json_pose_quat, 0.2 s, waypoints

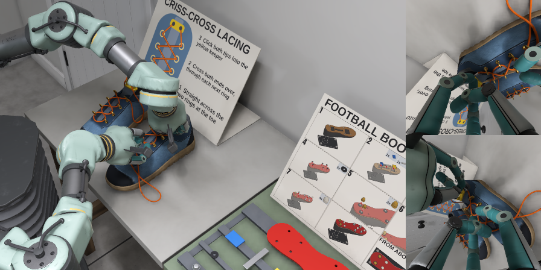R 508 -7 136, 55 62 -55, -56 -22 -80, 18, tips 0 24 114, 12 6 146, -11 7 147. L 580 30 134, 11 44 -89, -83 -46 -33, 10, tips 0 -28 100, 5 -3 145, -4 -3 145. Base. Camera 533 -887 1000, 10 71 -70, 99 -14 0
{"right": {"position": [0.508, -0.007, 0.136], "rotation": [0.460, -0.774, 0.423, -0.107], "gripper": 0.018, "thumb": [0.000, 0.024, 0.114], "index": [0.012, 0.006, 0.146], "middle": [-0.011, 0.007, 0.147]}, "left": {"position": [0.580, 0.030, 0.134], "rotation": [0.224, -0.851, 0.471, 0.058], "gripper": 0.010, "thumb": [0.000, -0.028, 0.100], "index": [0.005, -0.003, 0.145], "middle": [-0.004, -0.003, 0.145]}, "base": [0.000, 0.000, 0.000]}

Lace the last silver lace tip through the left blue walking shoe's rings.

{"right": {"position": [0.507, -0.007, 0.136], "gripper": 0.019}, "left": {"position": [0.581, 0.031, 0.151], "rotation": [0.223, -0.849, 0.477, 0.048], "gripper": 0.021, "index": [-0.014, -0.001, 0.133], "middle": [0.014, -0.001, 0.134]}}
